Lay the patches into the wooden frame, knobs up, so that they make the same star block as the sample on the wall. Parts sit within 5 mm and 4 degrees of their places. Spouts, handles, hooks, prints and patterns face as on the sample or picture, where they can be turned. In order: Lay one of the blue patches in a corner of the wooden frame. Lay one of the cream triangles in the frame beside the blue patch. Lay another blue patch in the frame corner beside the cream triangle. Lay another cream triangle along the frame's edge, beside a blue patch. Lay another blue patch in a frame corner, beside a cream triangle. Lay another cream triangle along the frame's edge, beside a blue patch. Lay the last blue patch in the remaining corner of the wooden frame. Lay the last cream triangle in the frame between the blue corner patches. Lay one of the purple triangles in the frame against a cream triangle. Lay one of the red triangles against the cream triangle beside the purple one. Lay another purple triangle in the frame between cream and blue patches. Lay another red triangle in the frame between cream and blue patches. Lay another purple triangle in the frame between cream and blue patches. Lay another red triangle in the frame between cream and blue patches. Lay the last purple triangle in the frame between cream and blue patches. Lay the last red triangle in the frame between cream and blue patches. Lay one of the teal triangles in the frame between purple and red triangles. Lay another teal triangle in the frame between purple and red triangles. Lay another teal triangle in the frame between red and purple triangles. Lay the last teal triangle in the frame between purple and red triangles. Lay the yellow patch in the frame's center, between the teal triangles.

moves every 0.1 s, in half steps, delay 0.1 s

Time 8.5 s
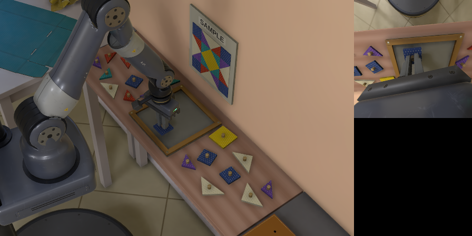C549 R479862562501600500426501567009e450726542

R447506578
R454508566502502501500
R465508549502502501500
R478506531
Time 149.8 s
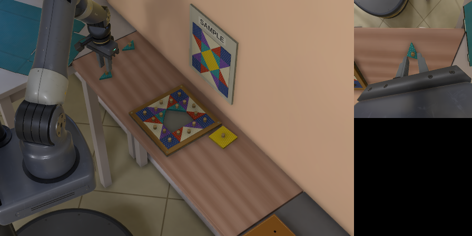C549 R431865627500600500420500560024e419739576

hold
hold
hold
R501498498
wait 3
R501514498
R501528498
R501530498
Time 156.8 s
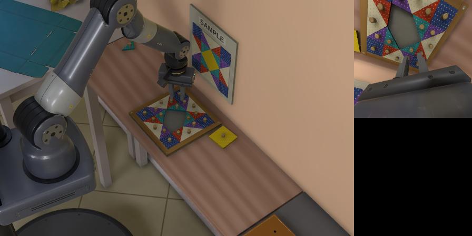C549 R492862590500600501403500525024e455736553

R446498587
R446496587
R446498587
R447498589
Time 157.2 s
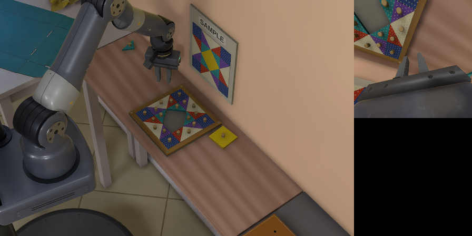C549 R479862613500600500403500525024e446741566

R448498588
R449498586
R447498585
R446500587
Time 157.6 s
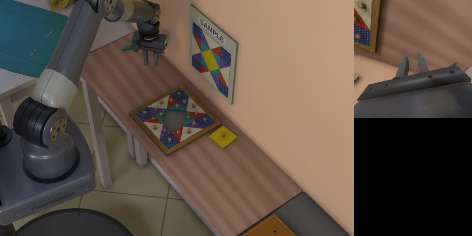C549 R469862630500600500403500525024e441745573

R447500585500498500500
R448502588
R449504586
R452508576
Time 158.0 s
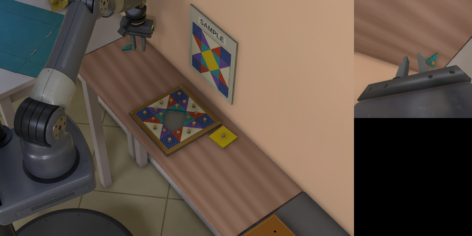C549 R458863650500600499403500524024e434755583

R460508565
R470508548
R481506531
R492502514
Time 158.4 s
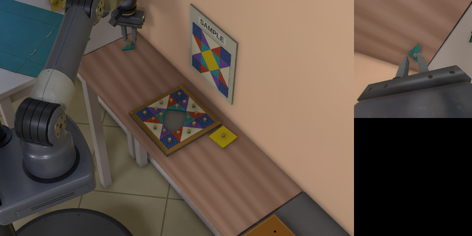C549 R450865663500600499403500524024e429767590

R496500502
hold
hold
hold
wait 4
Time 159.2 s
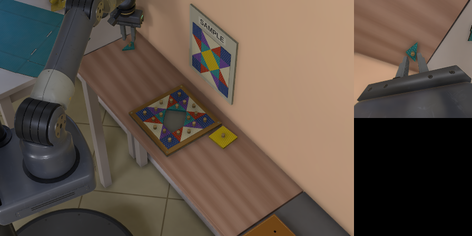C549 R450865664500600500403500524024e428769591

R500512496
R500526496
R501530498
R500522500500500500476
R499514497
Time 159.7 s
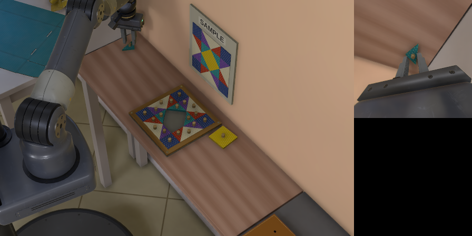C549 R450870664500600500403500524024e429772592

hold
R499500497
hold
hold
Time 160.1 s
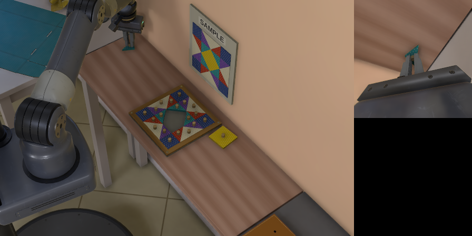C549 R450872664500600500403500524009e429773592

hold
hold
R499480497
R500460496
R505454480501506498500
